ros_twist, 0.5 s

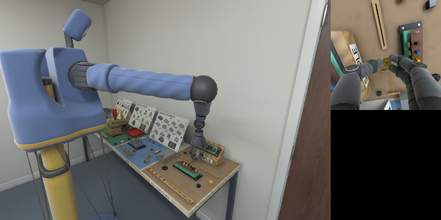R 668 -501 79, 1 0 -100, -97 26 -1, 14, tips 0 -19 176, 15 17 178, -15 17 178. Base. Camera -179 -1102 720, 64 72 -26, 75 -67 -1

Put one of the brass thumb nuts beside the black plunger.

twist: {linear: {x: -0.139, y: -0.073, z: 0.033}, angular: {x: 0.00, y: 0.00, z: 1.38}}
gripper: {position: 0.001}
thumb: {thumb_x: 0.000, thumb_y: 0.000, thumb_z: 0.000}
index: {index_x: 0.000, index_y: 0.000, index_z: 0.000}
middle: {middle_x: 0.000, middle_y: 0.000, middle_z: 0.000}
cmd_vel: {linear: {x: 0.000, y: 0.000}, angular: {z: 0.000}}
